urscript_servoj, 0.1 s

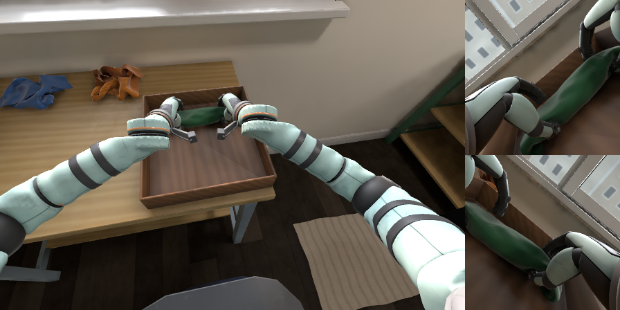R joints 49 33 -37 100 27 -67 74, 639 -89 28, 37 21 -91, 92 8 39, 24, tips 13 21 104, 18 57 105, 3 59 105. L joints 61 33 -52 98 25 -73 93, 636 36 32, 37 -19 -91, -92 5 -39, 48, tips 13 -10 104, 18 -69 105, 4 -70 105. Torso joints 152. Base. Camera 201 -16 489, 52 -14 -84, -18 -98 5
servoj([0.8615, 0.5838, -0.6429, 1.7438, 0.4667, -1.1710, 1.2940]) # right
rq_move(178) # right
set_thumb([0.013, 0.021, 0.104]) # right
set_index([0.018, 0.057, 0.105]) # right
set_middle([0.003, 0.059, 0.105]) # right
servoj([1.0589, 0.5820, -0.9077, 1.7020, 0.4421, -1.2824, 1.6286]) # left
rq_move(104) # left
set_thumb([0.013, -0.010, 0.104]) # left
set_index([0.018, -0.069, 0.105]) # left
set_middle([0.004, -0.070, 0.105]) # left
set_torso([0.152])
set_base([0.000, 0.000, 0.0000])

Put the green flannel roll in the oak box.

rq_move(181) # right
set_thumb([0.014, 0.022, 0.104]) # right
rq_move(92) # left
set_thumb([0.013, -0.007, 0.104]) # left
set_index([0.018, -0.071, 0.105]) # left
set_middle([0.004, -0.071, 0.105]) # left
set_base([0.000, 0.000, -0.0002])
